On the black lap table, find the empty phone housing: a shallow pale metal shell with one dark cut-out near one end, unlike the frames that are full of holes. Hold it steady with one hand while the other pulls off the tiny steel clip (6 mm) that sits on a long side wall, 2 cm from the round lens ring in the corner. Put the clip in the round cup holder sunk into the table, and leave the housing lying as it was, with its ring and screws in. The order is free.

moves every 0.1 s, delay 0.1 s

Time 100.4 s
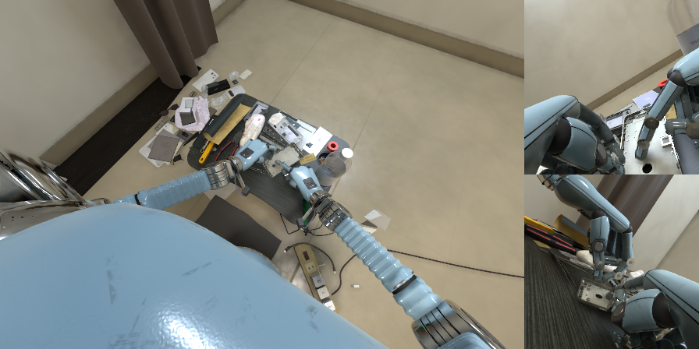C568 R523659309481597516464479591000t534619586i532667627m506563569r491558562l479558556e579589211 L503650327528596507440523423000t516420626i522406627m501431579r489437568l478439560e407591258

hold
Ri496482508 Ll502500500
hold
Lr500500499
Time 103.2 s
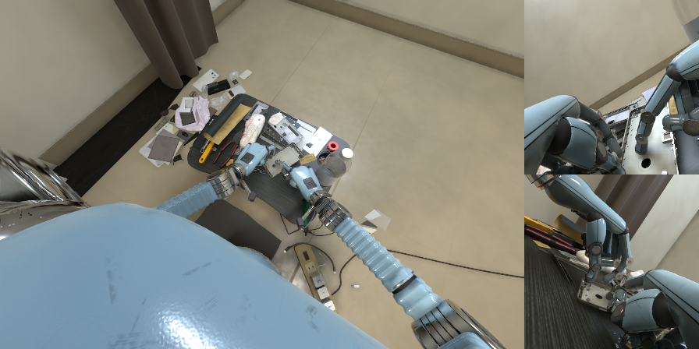C568 R522659309481597515465479591000t534619586i532666627m506563569r491558562l479558556e579589211 L502652326526596513450525417000t517426627i522396628m500430581r488436572l478439563e414595246

L500503500t499502500l501500500
Ri496482509 Lt500499499
hold
Lm500499500
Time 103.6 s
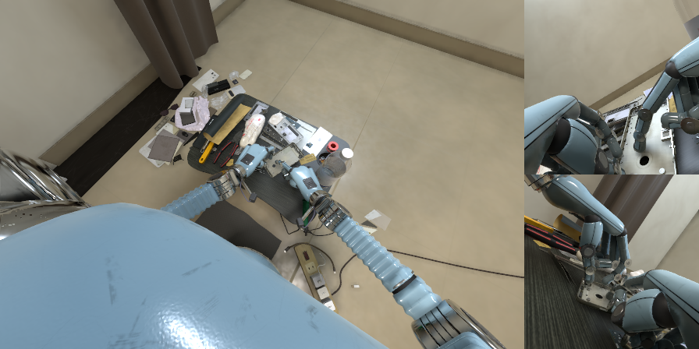C568 R523659309482597515465479591000t534619586i532667627m506563569r491558562l479558556e579589211 L502653326526596514451525416000t516425626i522396628m500431582r488436572l477439563e415596244

Li499501500
Lr499501500
hold
Ri496482510
hold
L500501500
Ll501500500
hold
Ll502500500
hold
Ri496481509
hold
hold
hold
hold
hold
Lr501500500
hold
hold
Ll501500500
hold
hold
Li499501500
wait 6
Ri496482508
hold
L501502501
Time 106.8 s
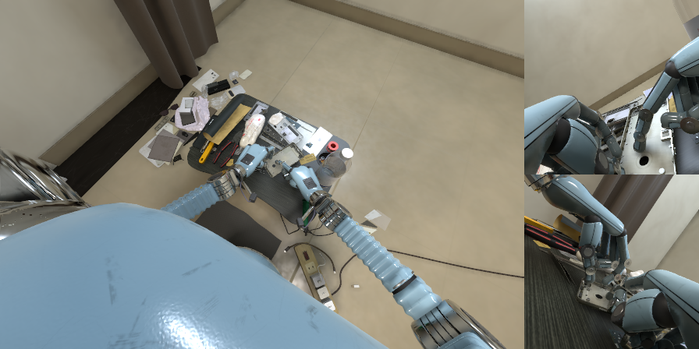C568 R522659309481597515465479591000t534619586i532667627m506563569r491558562l479558556e579590211 L502653326526596514451525416000t516425626i521395628m500430581r488437572l477440563e415596244

L502503501m500500501r499500500
L502503501
Ri496482509 L502503501501501501500
L502502501501502501500
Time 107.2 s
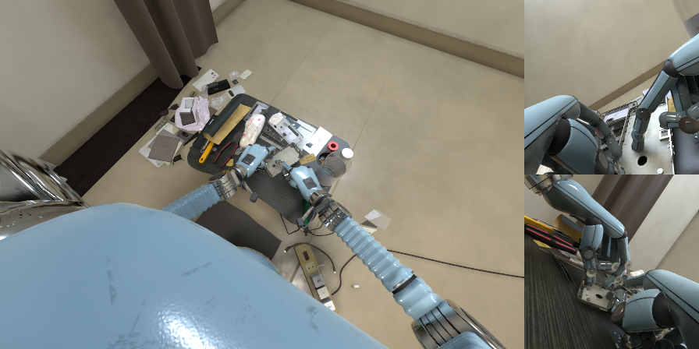C568 R522659309482597515465479591000t534619586i532667627m506563569r491558562l479558556e579589211 L502653326526596514451526417000t516425626i521395628m500431582r487437572l477440563e416596244

L502502501500503500500m500499500
Ri496482510 L503502502500503500500t500501500
L503501502500503500500
L504501502500503500500
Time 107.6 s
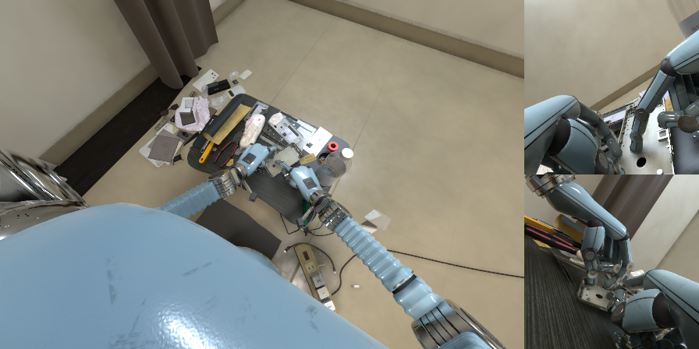C568 R523659309482597515465479591000t534619586i532667627m506563569r491558562l479558556e579589211 L504653327526596514448526419000t516426626i521395628m500431581r487437572l477440563e415596246

L504502502500503500500
L502502501500503500500t500500501
Lt500499501
L501502499
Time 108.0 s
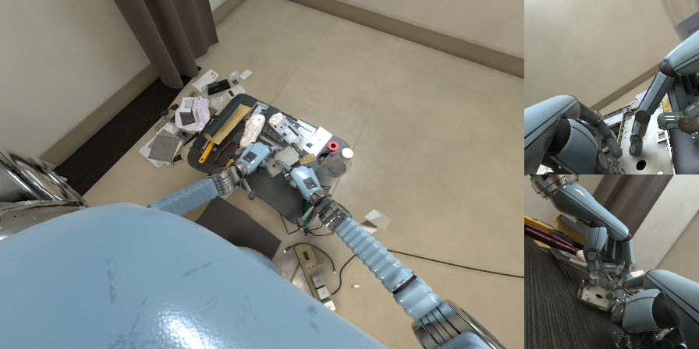C568 R523659309482597515465479591000t534619586i532667627m506563569r491558562l479558556e579590211 L504653327527596513444526421000t516426627i521395628m500431581r487437572l477440563e414595251

hold
hold
Lt501500499
Lr501500500
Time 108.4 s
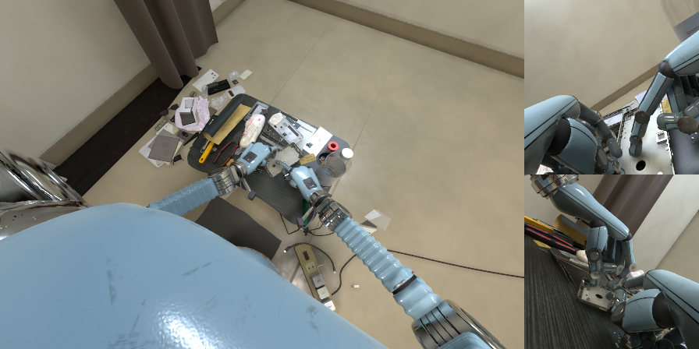C568 R523659309482597515465479591000t534619586i532667627m506563569r491558562l479558556e579590211 L504653327527596513444526421000t516425627i521395628m500431581r487437572l477440563e413595251

Ri495481509
hold
hold
Li499502500
Ri496482508
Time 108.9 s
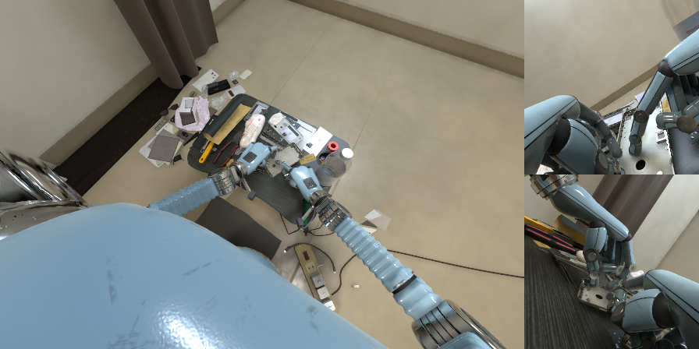C568 R522659309481597515464479591000t534619586i531666627m506563569r491558562l479558556e579589211 L504653327527596513444526421000t516425626i521395628m501430581r488437572l477440563e413595251

L500502500t501500500
Lm500499501
hold
Ll502500500
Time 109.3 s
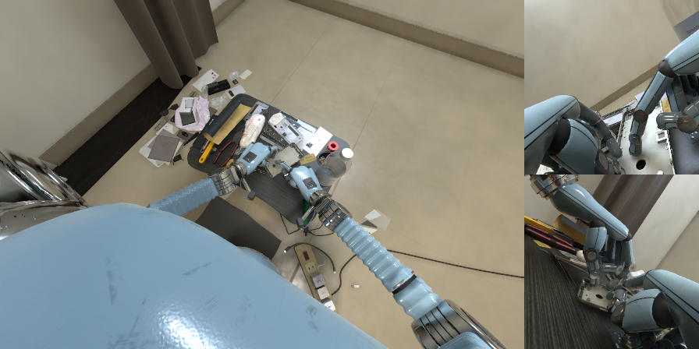C568 R522659309482597515464479591000t534619586i531667627m506563569r491558562l479558556e579589211 L504653327527596513444526421000t516425626i521395628m501431581r488437572l477440563e413595251

hold
Ri497482509
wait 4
Ri496482510
Lt500500501
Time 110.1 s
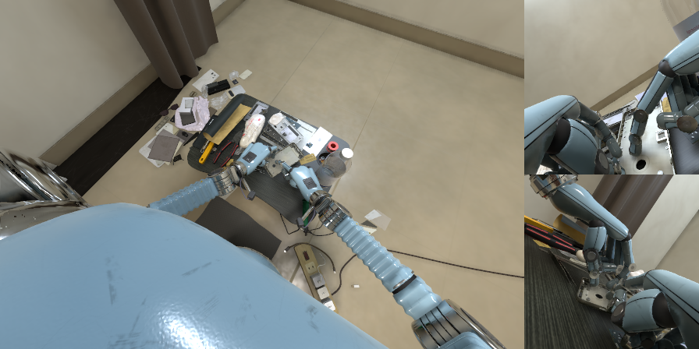C568 R523659309482597515465479591000t534619586i532667627m506563569r491558562l479558556e579589211 L504653327527596513444526421000t517425626i521395628m501430581r488437572l478440563e413595251

L501501500l502500500
L501500500
L500500500
L500499499
